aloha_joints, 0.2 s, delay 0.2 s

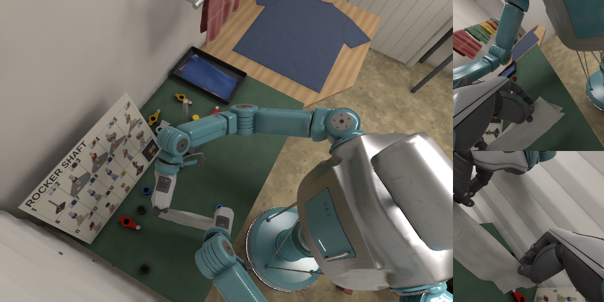R joints 67 32 -37 79 81 -72 -36, 611 -160 181, 16 19 -97, 44 87 24, 0, tips 15 31 124, 21 45 124, 4 45 125. L joints 92 8 -78 74 109 -75 -54, 458 -75 179, 5 -2 -100, 45 89 0, 0, tips 17 -53 119, 20 -66 124, 5 -37 120. Torso joints 305. Base. Camera 570 53 1012, -21 -39 -90, -96 25 11
[1.608, 0.133, -1.357, 1.290, 1.910, -1.304, -0.949, 0.00, 0.017, -0.053, 0.119, 0.020, -0.066, 0.124, 0.005, -0.037, 0.120, 1.168, 0.557, -0.640, 1.371, 1.422, -1.261, -0.628, 0.00, 0.015, 0.031, 0.124, 0.021, 0.045, 0.124, 0.004, 0.045, 0.125, 0.305, 0.000, 0.000, 0.000]

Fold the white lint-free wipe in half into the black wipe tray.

[1.618, 0.129, -1.359, 1.329, 1.891, -1.275, -0.871, 0.00, 0.019, -0.068, 0.111, 0.020, -0.051, 0.119, 0.005, -0.036, 0.119, 1.176, 0.556, -0.624, 1.352, 1.466, -1.285, -0.675, 0.00, 0.018, 0.063, 0.110, 0.018, 0.027, 0.113, 0.005, 0.036, 0.119, 0.305, 0.000, 0.000, 0.000]
